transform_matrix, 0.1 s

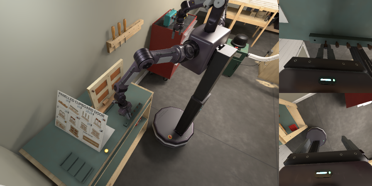R 430 -275 330, 0 0 -100, 0 -100 0, 110. L 177 607 67, -35 -9 -93, 25 -97 0, 11. Base. Camera -257 997 1050, 43 -48 -76, -71 -70 5
right matrix: 1.000 0.000 -0.002 0.430 0.000 -1.000 -0.001 -0.275 -0.002 0.001 -1.000 0.330; gripper: 0.110
left matrix: 0.904 0.249 -0.347 0.177 0.233 -0.968 -0.087 0.607 -0.358 -0.002 -0.934 0.067; gripper: 0.011
base: 0.000 0.000 0.000

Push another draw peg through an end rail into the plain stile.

right matrix: 1.000 0.000 -0.002 0.430 0.000 -1.000 0.001 -0.276 -0.002 -0.001 -1.000 0.330
left matrix: 0.916 0.249 -0.314 0.181 0.236 -0.968 -0.079 0.609 -0.324 -0.002 -0.946 0.087; gripper: 0.000
